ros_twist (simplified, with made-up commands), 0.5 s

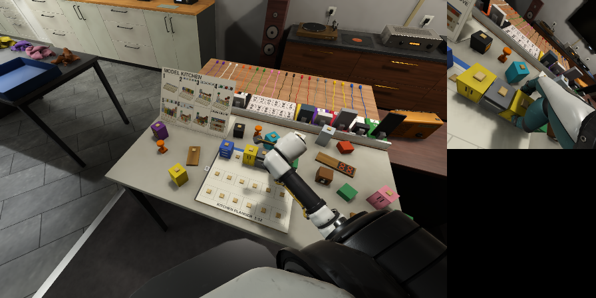R 387 -422 82, 1 1 -100, 71 -70 0, 45, tips 15 18 124, 24 78 125, 6 78 125, -10 42 56, -22 42 51. Base. Head -24 50. Camera 60 -35 695, 58 -26 -77, -41 -91 0

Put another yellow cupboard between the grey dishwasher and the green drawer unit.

twist: {linear: {x: -0.001, y: -0.001, z: -0.017}, angular: {x: 0.00, y: 0.00, z: 0.00}}
gripper: {position: 0.030}
thumb: {thumb_x: -0.002, thumb_y: -0.032, thumb_z: 0.012}
index: {index_x: 0.000, index_y: 0.017, index_z: 0.004}
middle: {middle_x: 0.001, middle_y: 0.017, middle_z: 0.006}
ring: {ring_x: 0.000, ring_y: 0.000, ring_z: 0.000}
little: {little_x: 0.000, little_y: 0.000, little_z: 0.000}
cmd_vel: {linear: {x: 0.000, y: 0.000}, angular: {z: 0.000}}
head: {pan: 0.00, tilt: 0.00}
